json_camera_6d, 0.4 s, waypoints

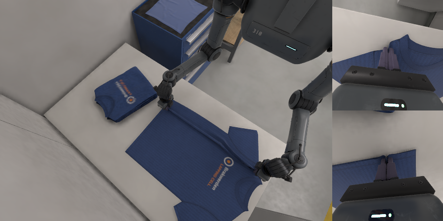R 1 -19 1118, 5 40 91, 63 -73 29, 6. L 491 331 939, 5 41 91, -63 72 -29, 4. Base. Camera 1029, -5 -40 -91
{"right": {"position": [0.001, -0.019, 1.118], "rotation": [-0.779, -0.559, 0.285, 0.626, -0.726, 0.286], "gripper": 0.006}, "left": {"position": [0.491, 0.331, 0.939], "rotation": [0.773, 0.563, -0.293, -0.633, 0.720, -0.285], "gripper": 0.004}, "base": [0.000, 0.000, 0.000]}

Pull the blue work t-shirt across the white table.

{"right": {"position": [0.002, -0.019, 1.121], "rotation": [-0.779, -0.559, 0.286, 0.626, -0.726, 0.286], "gripper": 0.003}, "left": {"position": [0.493, 0.331, 0.942], "rotation": [0.773, 0.563, -0.293, -0.633, 0.720, -0.285], "gripper": 0.000}, "base": [0.000, 0.000, 0.000]}
